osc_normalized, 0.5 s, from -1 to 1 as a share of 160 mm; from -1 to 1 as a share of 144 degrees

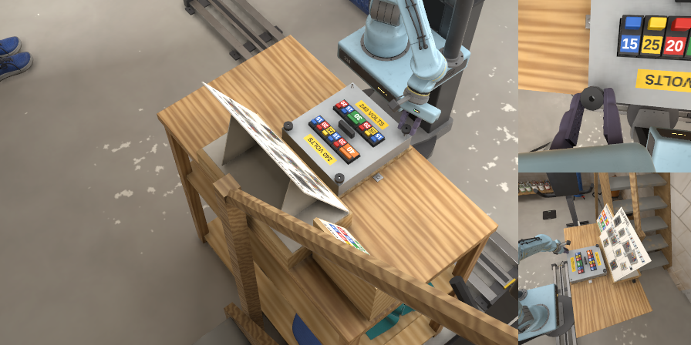R 352 377 100, 44 12 -89, 27 -96 0, 26. Base. Camera 1253 1090 1613, -27 -47 -84, -81 59 -6

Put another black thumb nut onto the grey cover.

[0.008, 0.001, -0.037, 0.000, 0.000, 0.000, 0.99, 0.000, 0.000, 0.000]
